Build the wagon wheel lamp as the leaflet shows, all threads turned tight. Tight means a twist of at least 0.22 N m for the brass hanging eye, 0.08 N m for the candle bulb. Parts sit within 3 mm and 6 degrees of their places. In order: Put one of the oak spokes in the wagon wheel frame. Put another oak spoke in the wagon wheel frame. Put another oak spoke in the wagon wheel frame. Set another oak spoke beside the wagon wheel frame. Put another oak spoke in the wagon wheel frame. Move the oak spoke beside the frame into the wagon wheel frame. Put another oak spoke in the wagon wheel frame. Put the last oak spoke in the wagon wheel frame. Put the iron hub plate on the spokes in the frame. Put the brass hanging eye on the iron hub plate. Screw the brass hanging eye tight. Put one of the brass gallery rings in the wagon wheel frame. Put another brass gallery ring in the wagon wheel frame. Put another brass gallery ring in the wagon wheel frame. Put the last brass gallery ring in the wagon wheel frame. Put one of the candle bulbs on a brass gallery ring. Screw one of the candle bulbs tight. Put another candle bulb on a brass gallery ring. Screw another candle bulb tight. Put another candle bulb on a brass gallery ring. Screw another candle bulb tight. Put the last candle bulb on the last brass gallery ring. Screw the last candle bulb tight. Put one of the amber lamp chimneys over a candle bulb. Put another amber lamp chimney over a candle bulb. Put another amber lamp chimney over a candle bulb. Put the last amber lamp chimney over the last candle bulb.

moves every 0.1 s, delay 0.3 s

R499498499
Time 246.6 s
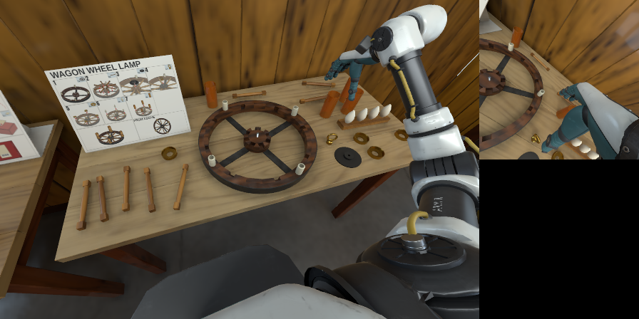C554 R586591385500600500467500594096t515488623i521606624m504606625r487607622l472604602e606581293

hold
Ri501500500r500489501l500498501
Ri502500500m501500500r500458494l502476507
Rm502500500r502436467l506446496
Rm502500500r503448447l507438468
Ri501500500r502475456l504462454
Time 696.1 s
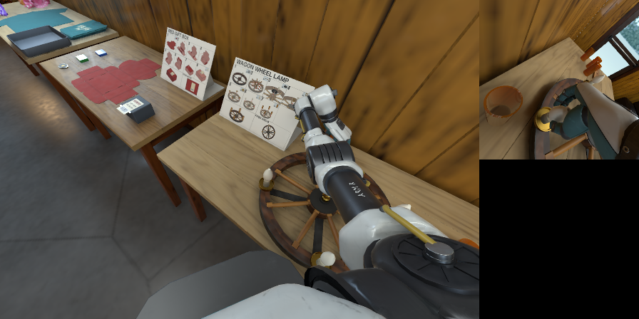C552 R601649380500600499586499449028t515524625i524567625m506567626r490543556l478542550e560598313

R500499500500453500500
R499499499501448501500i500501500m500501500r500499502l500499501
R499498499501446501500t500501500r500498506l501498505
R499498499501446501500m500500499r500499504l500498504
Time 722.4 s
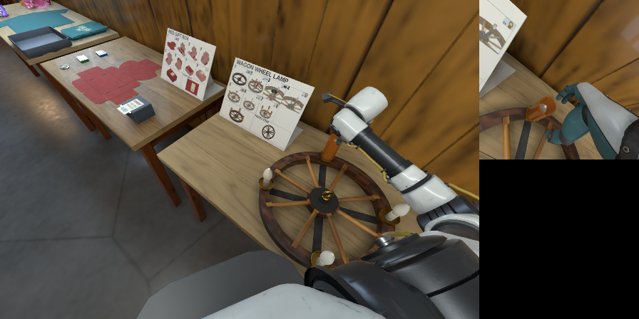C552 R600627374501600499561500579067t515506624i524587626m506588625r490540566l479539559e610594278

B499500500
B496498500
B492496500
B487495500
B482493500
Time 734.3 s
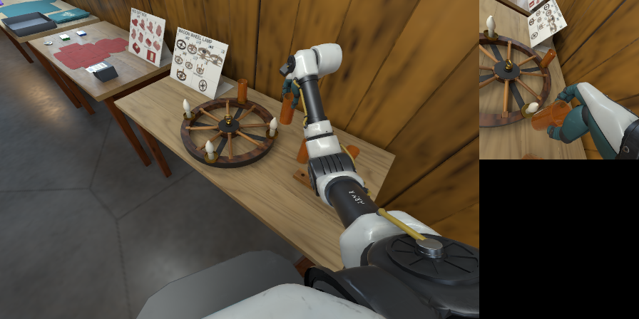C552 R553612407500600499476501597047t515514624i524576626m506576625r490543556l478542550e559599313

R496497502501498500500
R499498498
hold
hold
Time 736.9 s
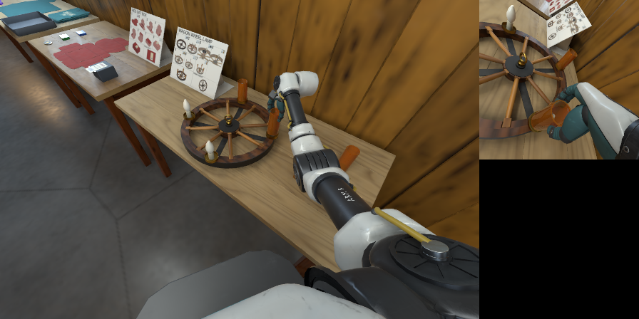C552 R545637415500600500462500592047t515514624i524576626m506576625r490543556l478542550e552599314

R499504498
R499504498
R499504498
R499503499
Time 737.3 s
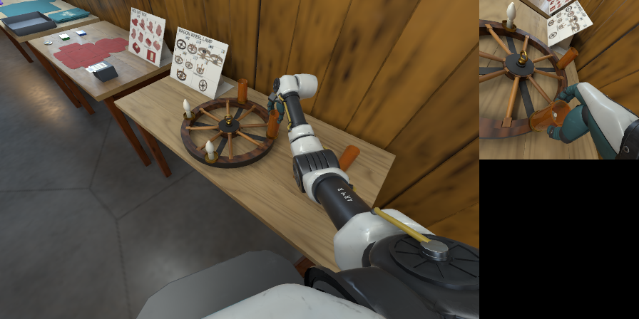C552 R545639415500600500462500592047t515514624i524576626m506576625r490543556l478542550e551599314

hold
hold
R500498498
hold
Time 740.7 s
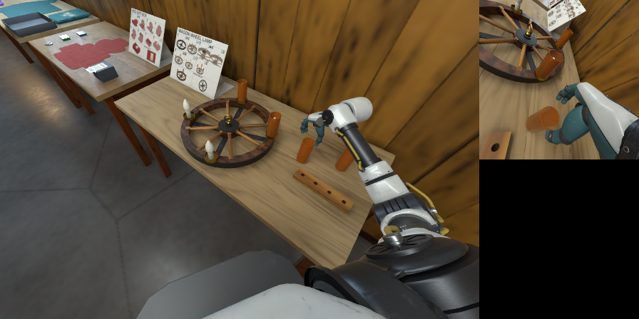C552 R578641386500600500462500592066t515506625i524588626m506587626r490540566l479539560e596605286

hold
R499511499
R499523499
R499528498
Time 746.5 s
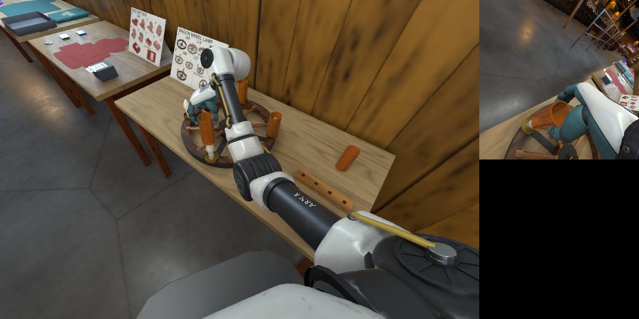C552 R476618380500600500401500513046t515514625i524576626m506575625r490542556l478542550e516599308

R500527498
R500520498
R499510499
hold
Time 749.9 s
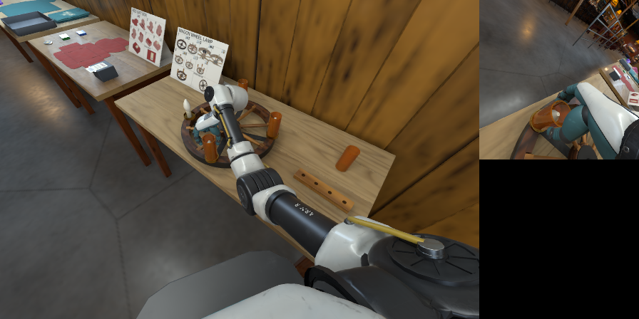C552 R476641380501600500401501513052t515512625i524578626m506578625r490542556l478542550e518605304

R499497498r500500502
R499496498r500500502l501500504
R499487499r500500502l500500502
R500475499r500500502
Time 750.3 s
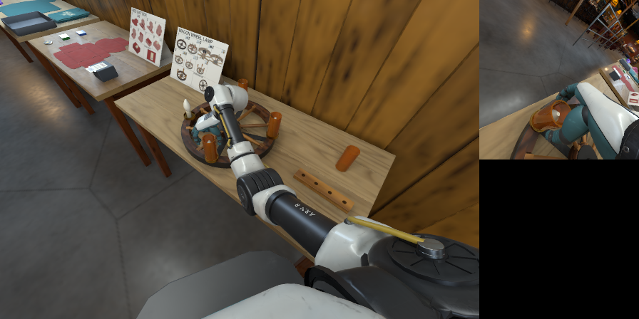C552 R476641380501600500401501513067t515505625i524587626m506587625r490541561l478540555e518605304

R507463499501501500500r500500502l500500501
R517459498500502500500r500500502
R534467497500504500500r500500502
R549481497500504500500
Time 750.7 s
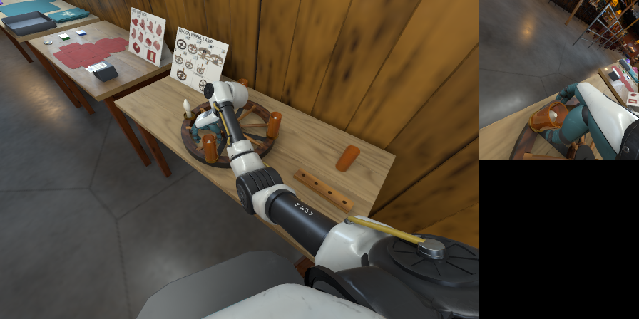C552 R476635380501600500401501513066t515506625i524587626m506587625r490540564l478539559e518604305

R558494497499505500500
R561497497499505500500
R560498497500505500500
R560498496500506500500
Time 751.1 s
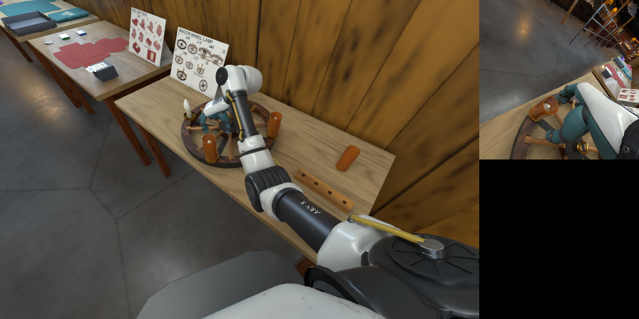C552 R491625379501600501402500518066t515506625i524587626m506587625r490540566l479539560e530608306

R559499497500506500500
R559499497499506500500
R559498497499506500500
R560498497500507500500
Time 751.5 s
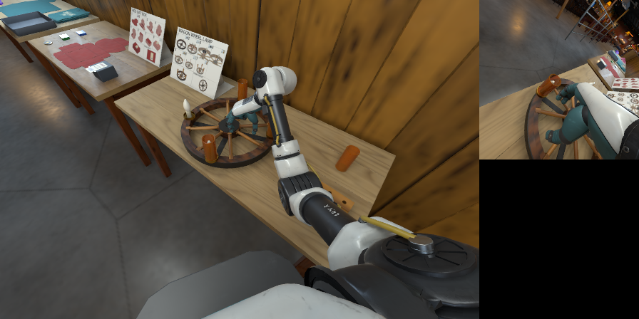C552 R515624378500600501403500526066t515506625i524587626m506587625r490540566l479539560e553611304

R559498497500507500500
R559499497500507500500
R559498497500507500500
R560498497500507500500
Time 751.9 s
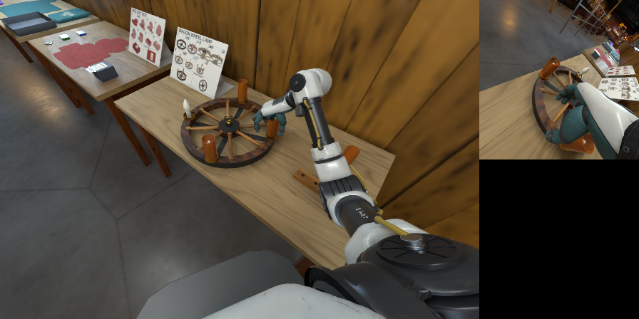C552 R536624378500600500406500533066t515506625i524587626m506587625r490540566l479539560e571609301

R560498497500506500500
R560498497500506500500
R559498497500506500500
R559498497500507500500
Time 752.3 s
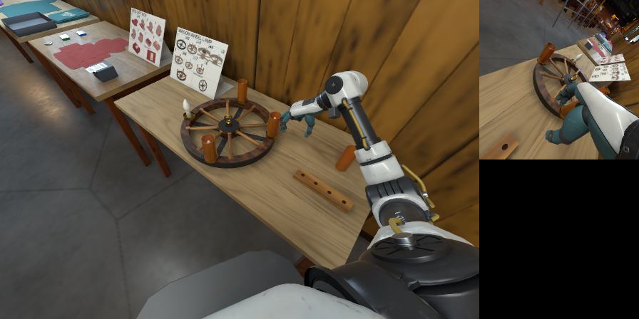C552 R560624377500600500409500542066t515506625i524587626m506587625r490540566l479539560e594599294

R559499497500506500500
R558499497500506500500
R559502497500505499500
R558506497500505499500
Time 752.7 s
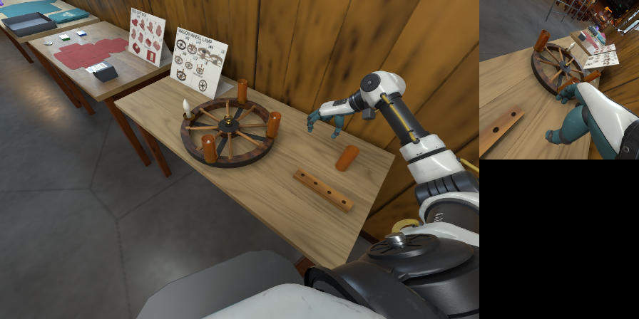C552 R587624376500600500414500551066t515506625i524587626m506587625r490540566l479539560e611582286

R548518497500505500500
R537531497500505500500
R521537497
R508533498500502499500
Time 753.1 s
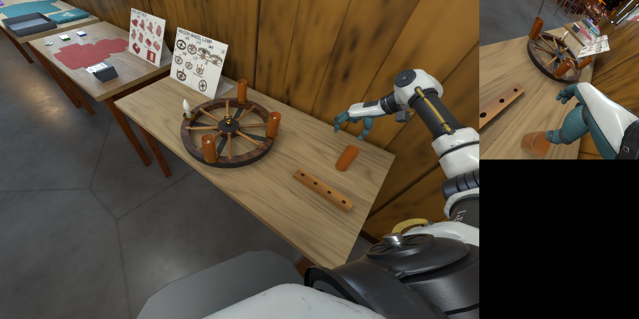C552 R610627375500600500418500557066t515506625i524587626m506587625r490540566l479539560e613578287

R500521498
R498508498
hold
hold
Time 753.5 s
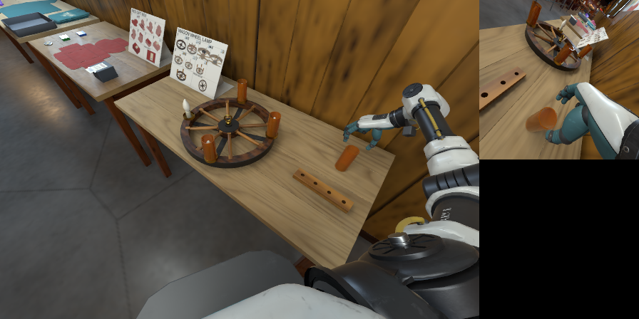C552 R618641375499600500420500561066t515506625i524587626m506587625r490540566l479539560e608584289

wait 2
R498497499
hold
R498497498
hold
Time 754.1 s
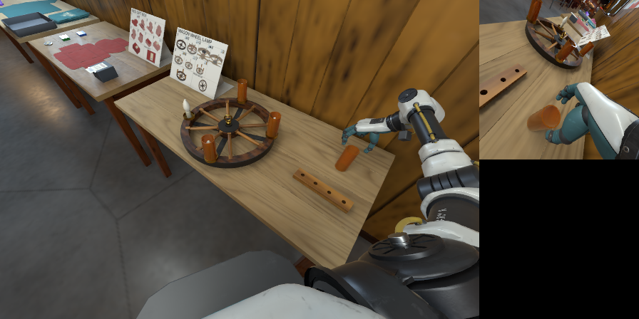C552 R619642375500600500421500561066t515506625i524587626m506587625r490540566l479539560e608584290

hold
R498510498
R498522498
R498527498
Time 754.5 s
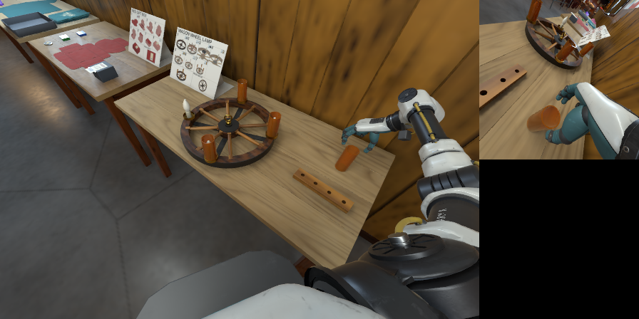C552 R618642375500600500420500561066t515506625i524587626m506587625r490540566l479539560e608584290

R499522499
R498512499
R497503498
hold
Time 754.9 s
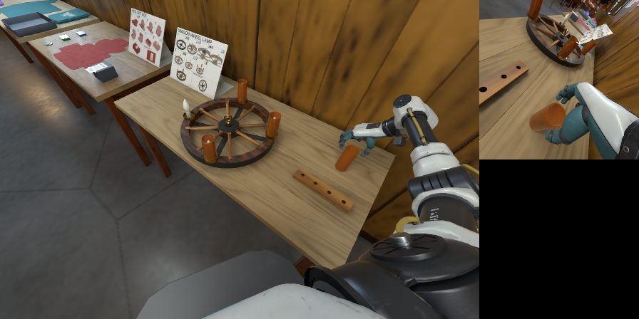C552 R618650375500600500421500561066t515506625i524587626m506587625r490540566l479539560e604588293

hold
hold
hold
Rt500504500i500496500m500495500
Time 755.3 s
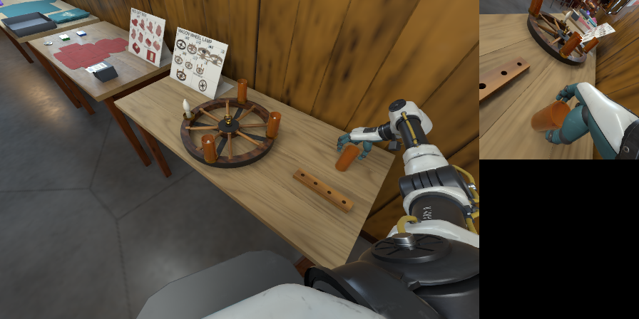C552 R618653375500600500420500561066t515506625i524587626m506587625r490540566l479539560e603589293

hold
Ri500496500m500495500
Rt500503500i500496500m500495500
Rt500503500i500495500m500495500
Rt500503500i500495500m500495500
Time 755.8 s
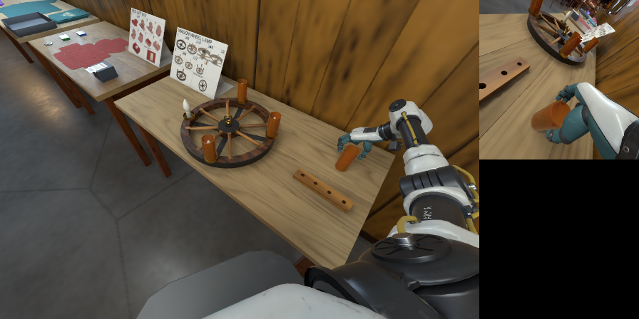C552 R618653375500600500421500561060t515509625i524584626m506583625r490540566l479539560e603589293

Rt500504500i500495500m500495500
Rt500504500i500495500m500495500
Rt500499500i500494500m500499500
Ri500494500
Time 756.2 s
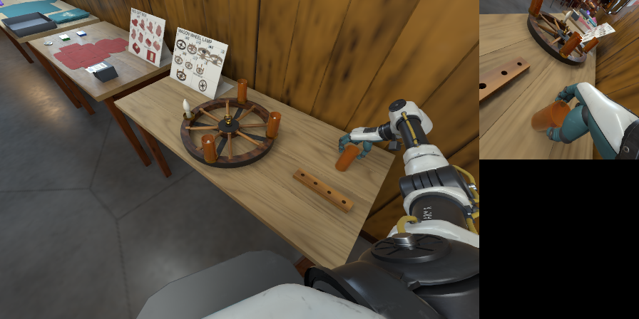C552 R618653375500600500420500561051t515512625i524579626m506577625r490540566l479539560e603589293

Rt500505499i499498499m500498499
Rt501512499i499498499m500495499r500500498l500500498
R499496498t501516498i499497499m500494498r500500497l501500497
R498484498t501513499
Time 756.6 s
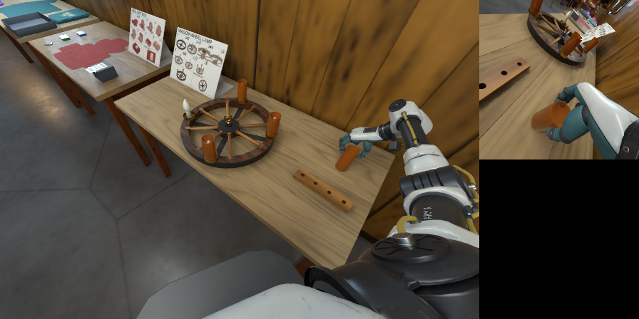C552 R618653375500600500421500561049t515511625i524574626m506576626r490540566l479539560e603589293

R495470498500499500500i499493499m500493498r500500497l501501497
R484462496500495500500r500500497
R470460493500491500500l500500498
R460461492500488500500r500500497l500500498
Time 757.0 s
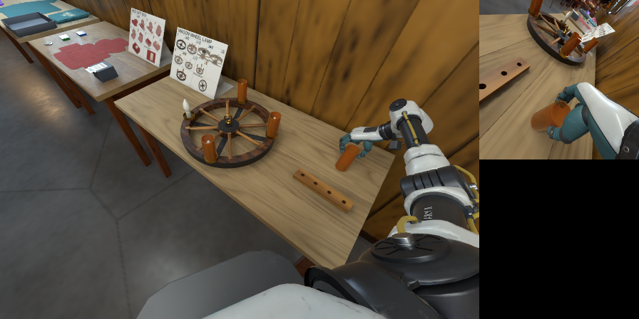C552 R618649375500600500420500561047t515514624i524575625m506575625r490540563l479539557e606587291

R456462492500486500500
R456462492500485501500t500513499r500500497l500501498
R456462492500484501500
R456462493500484501500
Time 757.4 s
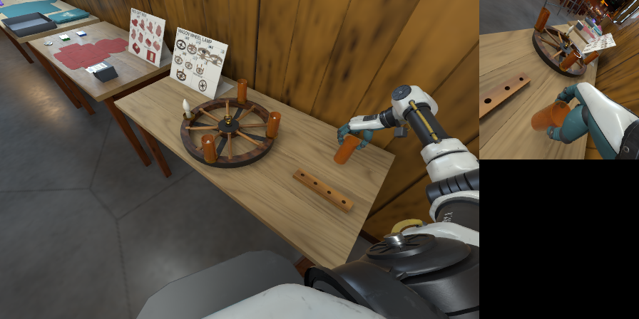C552 R606635373500600500413500550047t515513624i524575625m506575625r491540560l479540554e612581286

R457463493500484500500r499501499l500501498
R459465493500486500500
R462468494499488500500
R468473495499491501500i500494499r500501499
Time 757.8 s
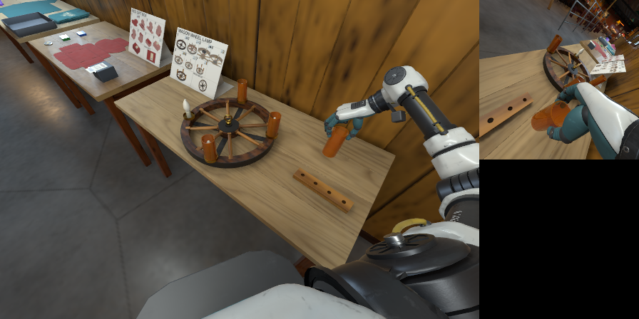C552 R591622371500600500405500532047t515513625i524575625m506575625r491540558l479541552e612579287

R475478496500494501500
R487487497
Rr500502499
R499498499
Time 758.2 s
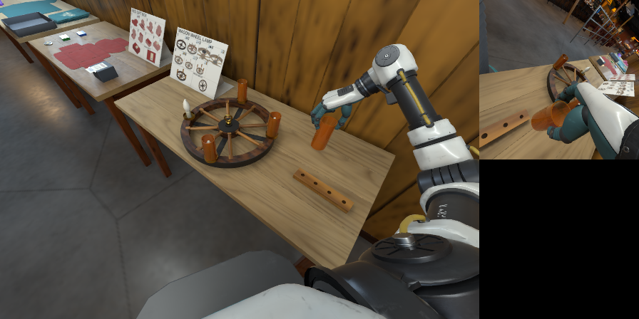C552 R575608369500600500401500514047t515513625i524575625m506575625r490541557l478542551e606583293

hold
hold
hold
hold
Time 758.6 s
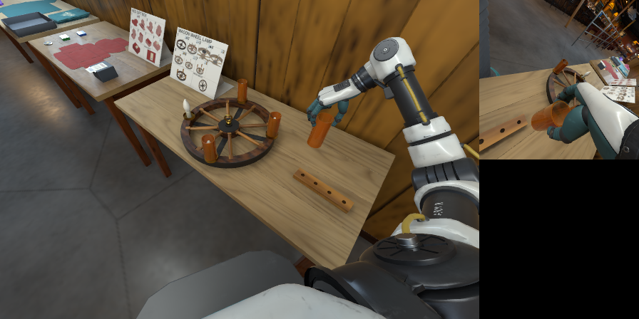C552 R573607368500600500401500513047t515513625i524575625m506575625r490543556l478542551e606583294

R499499499
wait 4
B503500503
B509501507
B515502513
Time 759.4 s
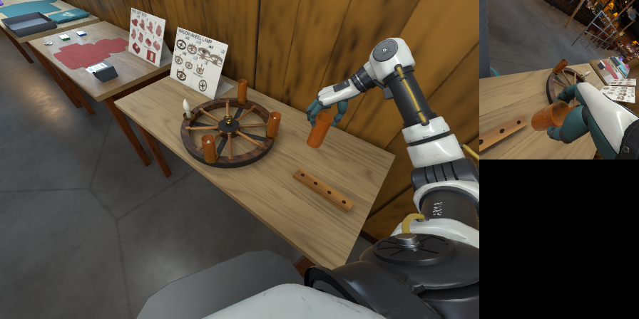C552 R573607369500600500401500513047t515513625i524575625m506575625r490543556l478542551e606583294

B521502518
B526502523
Rt502513498 B532503527
B536504531
